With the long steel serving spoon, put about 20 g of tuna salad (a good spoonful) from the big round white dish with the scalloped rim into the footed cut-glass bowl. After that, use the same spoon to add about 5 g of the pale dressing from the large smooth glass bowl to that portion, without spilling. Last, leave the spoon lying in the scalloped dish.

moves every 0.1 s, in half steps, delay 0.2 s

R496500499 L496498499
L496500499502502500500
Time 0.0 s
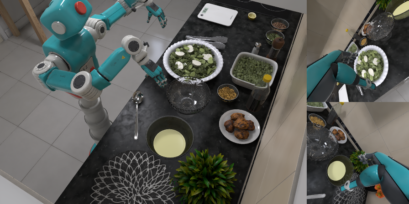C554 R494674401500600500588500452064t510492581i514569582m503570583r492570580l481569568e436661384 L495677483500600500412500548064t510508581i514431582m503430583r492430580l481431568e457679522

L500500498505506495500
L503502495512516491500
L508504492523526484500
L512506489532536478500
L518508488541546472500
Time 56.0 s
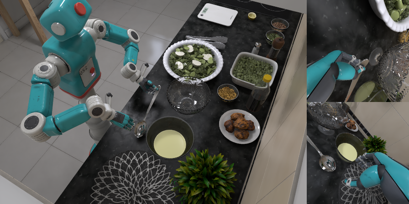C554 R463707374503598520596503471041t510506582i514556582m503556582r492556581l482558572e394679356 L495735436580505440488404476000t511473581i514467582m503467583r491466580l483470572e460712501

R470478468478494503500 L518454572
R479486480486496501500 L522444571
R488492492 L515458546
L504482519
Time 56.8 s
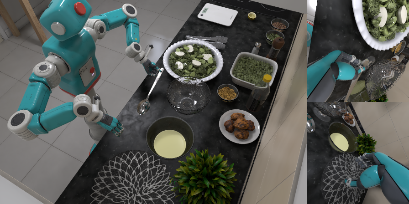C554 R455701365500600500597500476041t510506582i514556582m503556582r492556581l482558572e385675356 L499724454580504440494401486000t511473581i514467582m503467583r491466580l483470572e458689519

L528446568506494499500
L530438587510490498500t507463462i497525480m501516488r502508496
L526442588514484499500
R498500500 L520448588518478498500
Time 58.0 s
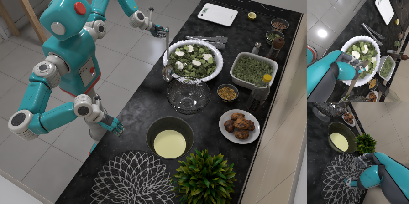C554 R455701365500600500597500476041t510506582i514556582m503556582r492556581l482558572e386675356 L508697497597514479502413451000t510473581i514468582m503467582r491466580l483470572e443646520

L493460559526480504500e478488495
L507462560526482506500e492500500
L521464563526482506500e505508505
L529464563526482506500e517510504
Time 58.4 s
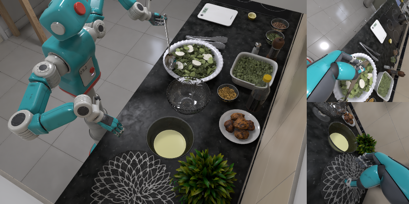C554 R455701365500600500597500476041t510506582i514556582m503556582r492556581l482558572e386675356 L506689510598520497513424436000t510473581i514468582m503467582r491467580l483470572e437639517

L531466563526480506500e526504496
L532468558526480506500
L531470556526482506500
L530474551526484506500
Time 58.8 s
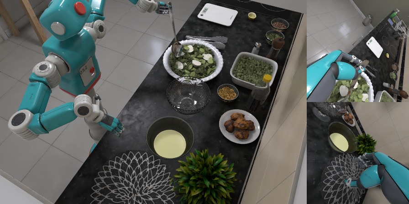C554 R455701365500600500597500476041t510506582i514556582m503556582r492556581l482558572e386675356 L513682523596524514526438426000t510473581i514468582m503467582r491467580l483470572e439640517

L529478545522486505500
L522484532515488503500i497524481m501515490r502508496
L513490522510492500500
hold
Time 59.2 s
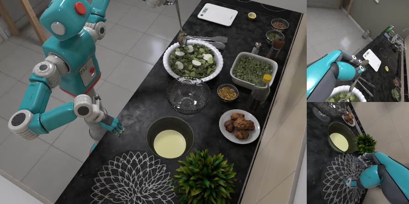C554 R455701365500600500597500476041t510506582i514556582m503556582r492556581l482558572e386675356 L520677534593525528537453420000t510474581i514468582m503467582r491467580l483470572e446640514

L497496503m501514490r504508496
L496496501500500500500
hold
hold
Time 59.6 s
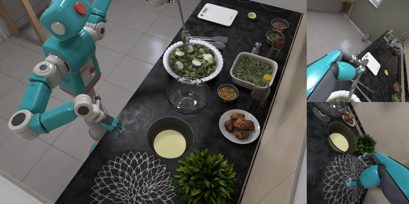C554 R455701365500600500597500476041t510506582i514556582m503556582r492556581l482558572e386675356 L521676536592524531539456419000t511474581i514468582m503468582r490469579l483470572e449641513

L500502492504500501500
L506504480509500504500
L513508466516500507500
L516512455518500508500
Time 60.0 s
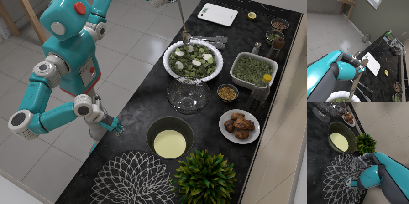C554 R455701365500600500597500476041t510506582i514556582m503556582r492556581l482558572e386675356 L522676535592524532539458418000t511474581i514468582m503468582r491470579l483470572e450641513

L518518453518502506500
L517522457513502505500t506462461i497525480m501513491r503507497
L514524464507500505500
L510524471502500502500
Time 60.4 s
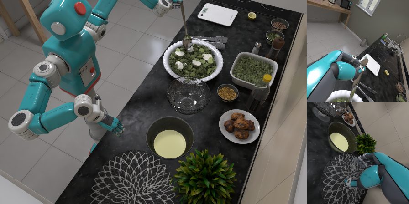C554 R455701365500600500597500476041t510506582i514556582m503556582r492556581l482558572e386675356 L526680526591524535541471414000t511474581i514468582m503469582r491471579l483470572e457642508

L507524476
L506524480498500498500
L502526491491500496500
L495530503484500491500
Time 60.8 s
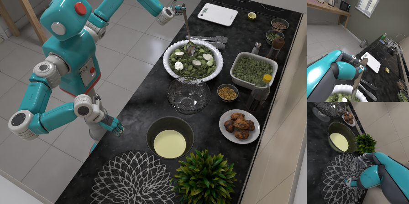C554 R455701365500600500597500476041t510506582i514556582m503556582r492556581l482558572e386675356 L529685520590525535541473413000t512473581i514467582m503469581r492471580l483470572e463645504

L488534517475500487500
L484538528470500486500
L482542531468500485500
L480544531465500483500
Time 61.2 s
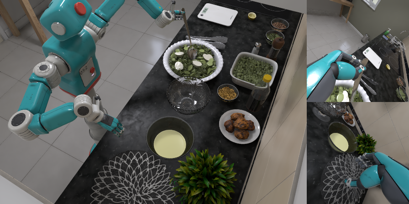C554 R455701365500600500597500476041t510506582i514556582m503556582r492556581l482558572e386675356 L528692521592523532539459418000t512473581i514467582m503469582r492471580l483470572e464648506

L480546529465498481500
L477548526465498481500
L477548524465496483500i497525479m501512492
L478550521465496483500
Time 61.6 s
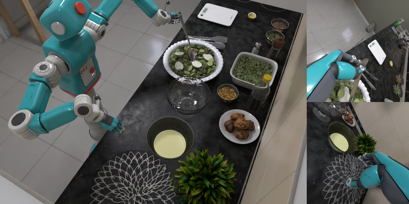C554 R455701365500600500597500476041t510506582i514556582m503556582r492556581l482558572e386675356 L525701528594519528533436430000t512474581i514468582m503469582r492471580l483470572e459653515

L478550519465496481500
L475552516465496481500
L474552514467494481500
L474550510467492483500
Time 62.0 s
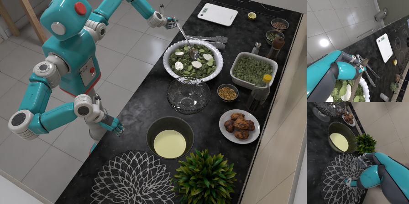C554 R455701365500600500597500476041t510506582i514556582m503556582r492556581l482558572e386675356 L521712532596514526526418450000t512474581i514468582m503469582r491471580l483470572e455658520

L475548508467492483500
L477544505469492482500
L477534507474494483500t507461460i497524480r503508495
L476520510478494486500
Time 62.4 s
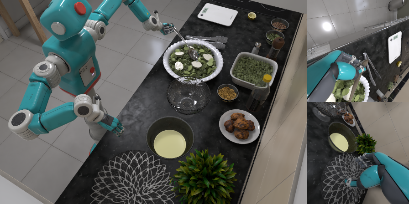C554 R455701365500600500597500476041t510506582i514556582m503556582r492556581l482558572e386675356 L516723534596508528517406471000t511474581i514468582m503469582r491470580l483470572e453663523

L476506512483494489500
L476496514486494491500i497524481m501511492r504509495
L477492516488494492500
L475492516488494492500
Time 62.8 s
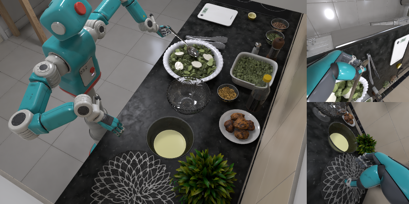C554 R455701365500600500597500476041t510506582i514556582m503556582r492556581l482558572e386675356 L512727536595504531509401485000t512474581i514469581m503469582r491470580l483470572e451665525

L475492516488494491500
L474494512485494489500
L475498508483492488500
L474502502480490484500m501510494r504509494
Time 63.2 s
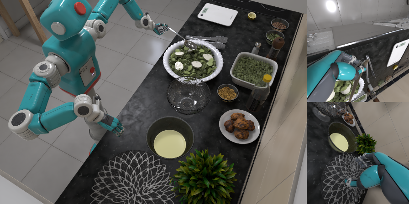C554 R455701365500600500597500476041t510506582i514556582m503556582r492556581l482558572e386675356 L508725540594502535504400494000t512474581i514469582m503469581r491471580l483470572e448663526

L473502498479490480500
L474502494477488481500
L475498489477488481500
L476492485480488482500
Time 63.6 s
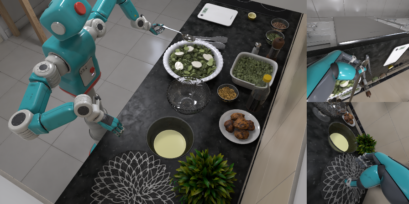C554 R455701365500600500597500476041t510506582i514556582m503556582r492556581l482558572e386675356 L503726540591496541492401508000t512474581i514469582m503469582r491471580l483470572e444663527

L480484482482488484500
L481480482487490487500
L487480487490492490500
L490486492494494493500
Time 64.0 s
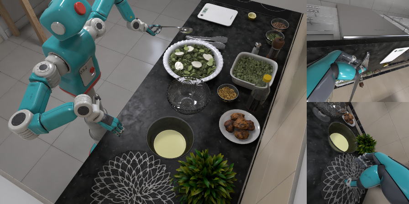C554 R455701365500600500597500476041t510506582i514556582m503556582r492556581l482558572e386675356 L498724537586492550479404521000t512474581i514468582m503469582r491471580l483470572e441662528

L495492495
hold
hold
hold
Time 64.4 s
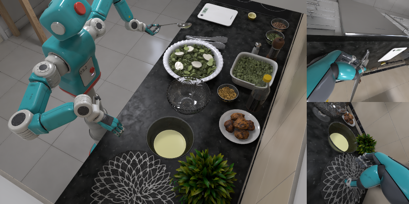C554 R455701365500600500597500476041t510506582i514556582m503556582r492556581l482558572e386675356 L497722536584491553475406523000t512474581i514468582m503469582r492471580l483470572e440661528

L497496503503502503500
L497490507506502507500
L496484511513504511500
L499478513519506518500
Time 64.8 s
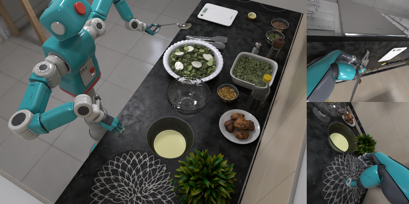C554 R455701365500600500597500476041t510506582i514556582m503556582r492556581l482558572e386675356 L497721536585492552477405522000t512474581i514468582m503469582r492472580l483470572e439661528

L501474512524506523500
L504470509526508525500
L508468508528508524500
L510466508528508524500
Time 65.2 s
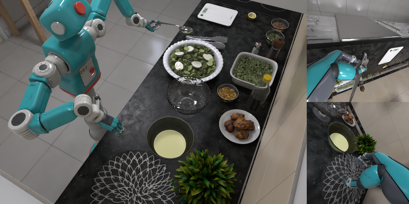C554 R455701365500600500597500476041t510506582i514556582m503556582r492556581l482558572e386675356 L498717539587496548491401508000t512474581i514468582m503469582r492472580l483470572e440655526

L512464509528508524500
L515458511528510524500
L516452515528510522500
L515448519530510522500
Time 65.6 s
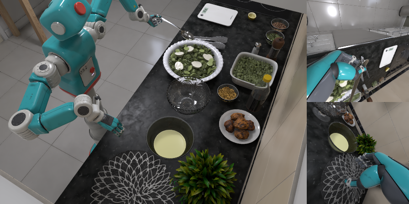C554 R455701365500600500597500476041t510506582i514556582m503556582r492556581l482558572e386675356 L501710540590503543510401488000t512474581i514469582m503469582r492472580l483470572e444647521

L517446521529510520500
L519446518529512520500
L520446514529512520500
L523448509531512520500e524482453
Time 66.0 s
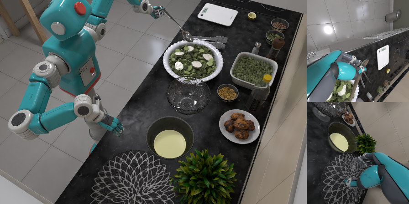C554 R455701365500600500597500476041t510506582i514556582m503556582r492556581l482558572e386675356 L505700544592510537523409466000t512474581i514469582m503469582r492472580l483470572e449639511

L525450502531510520500e507490476
L524452497531510520500e491494498
L524454488531510520500e489496505
L524456478533508519500e494496501
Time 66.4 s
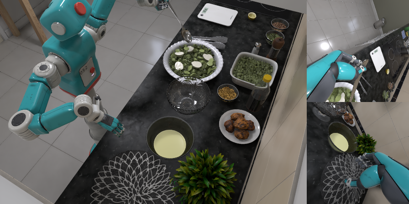C554 R455701365500600500597500476041t510506582i514556582m503556582r492556581l482558572e386675356 L510690545593516533532423444000t512474581i514468582m503469582r492472580l483470572e453635502

L524460470533506519500e501498496
L525462466535506519500e508500492
L526470461535506519500e518504488
L527478457533506517500e523506484
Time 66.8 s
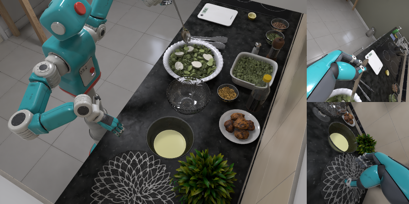C554 R455701365500600500597500476041t510506582i514556582m503556582r492556581l482558572e386675356 L516681540592521532538444427000t512474581i514468582m503469582r492472579l483470572e451633502

L527494455528504514500e529512485
L522508454523502509500e534518488
L517520459513502505500t506461459i497525480m501508495r502506496e532522497
L515524466505502503500e528526504
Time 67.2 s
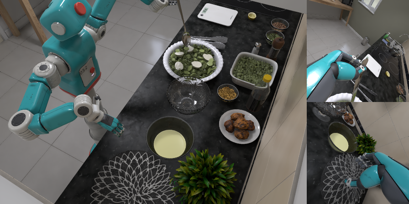C554 R455701365500600500597500476041t510506582i514556582m503556582r492556581l482558572e386676356 L522678531591525534541467415000t513474581i514468582m503470581r492473579l483470572e455634500

L510526473e523526509
L509524475i497525479r501504497e521528512
L507524478498500498500e520528514
L506526482495500497500i497526478r501503498e518530514
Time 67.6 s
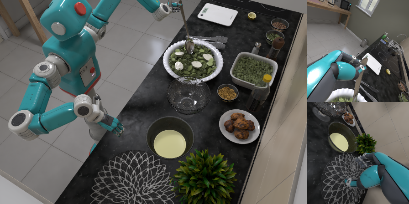C554 R455701365500600500597500476041t510506582i514556582m503556582r492556581l482558572e386676356 L525684524590525535541471413000t514473581i514467582m503470581r493474579l483470572e460639500

L500530492490500494500t504462460r500501499e512526516
L494532501484500491500r500502498
L489538515475500489500r501504498
L485544524470500486500m501509494r502506497
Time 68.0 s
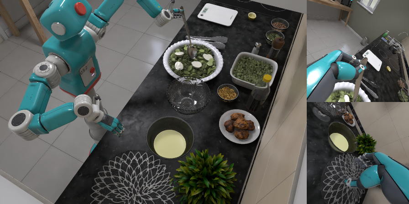C554 R455701365500600500597500476041t510506582i514556582m503556582r492556581l482558572e386676356 L527690521591524534540466415000t514473581i514467582m503470582r492472579l483470572e463645503

L481548527467498483500
L480550527465498483500
L478552528465498483500
L475554526465496481500
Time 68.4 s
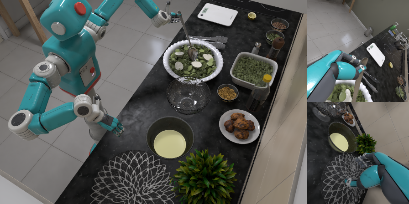C554 R455701365500600500597500476041t510506582i514556582m503556582r492556581l482558572e386675356 L524699526593521529536445425000t514473581i514467582m503469582r492473579l483470572e461649511

L474558522465494481500
L474558520465494481500
L473558516465494481500
L472556513465492481500
